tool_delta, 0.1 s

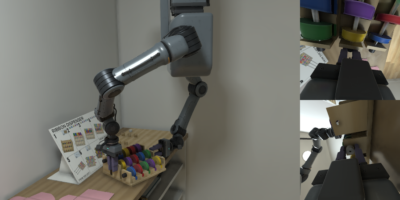R -3 610 1558, -70 0 -71, -1 100 1, 31. L -196 608 1363, 0 100 0, 71 1 -70, 19. Base. Camera 677, -1 20 98, 100 3 0

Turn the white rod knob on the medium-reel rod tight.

R499500500499500445500 L500500501500500500481 B500500500
